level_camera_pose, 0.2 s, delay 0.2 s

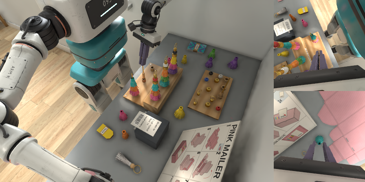R -120 688 41, 0 100 0, -98 0 -22, 33. L -24 612 621, -19 97 -17, -67 0 74, 4. Base. Camera 773, -7 81 59, 100 8 0
R470672260500600500402500478033 L494653405481597483433500574004 B500500500

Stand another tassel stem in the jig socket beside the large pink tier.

R470677260500600500402500478025 L494657405481597483433500574000
